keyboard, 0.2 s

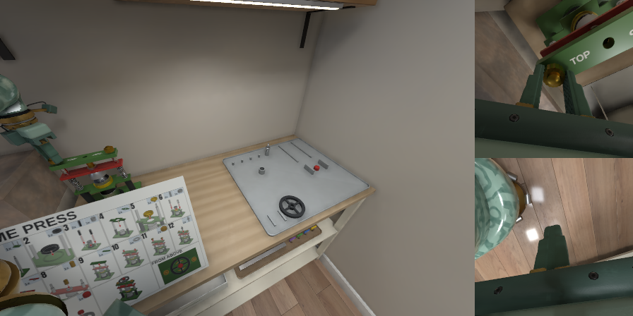R 305 955 -95, 11 98 17, 91 -17 37, 0. L -598 320 410, 0 100 0, 95 0 -31, 26. Base. Head 20 38. Camera 1421, 0 62 79, 100 0 0

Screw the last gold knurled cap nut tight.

L> x9
